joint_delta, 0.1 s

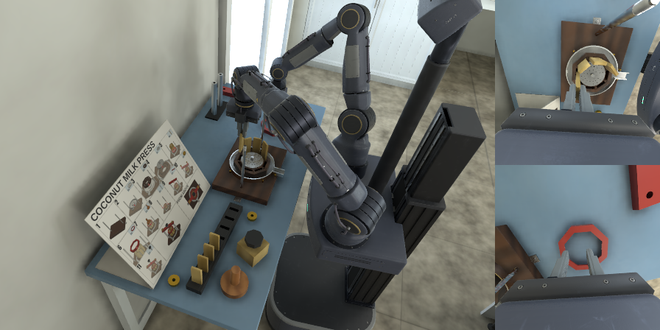R joints 24 17 2 115 -29 44 21, 368 -356 69, 0 0 -100, -39 -92 0, 34. L joints -26 49 25 75 -34 77 -39, 450 -87 178, 0 0 -100, -99 14 0, 7. Torso joints 476. Base. Camera 303 865 1005, 9 -69 -72, -98 -19 7

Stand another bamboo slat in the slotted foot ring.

R500500500500500500500501 L515513507522482471514493 B500500500
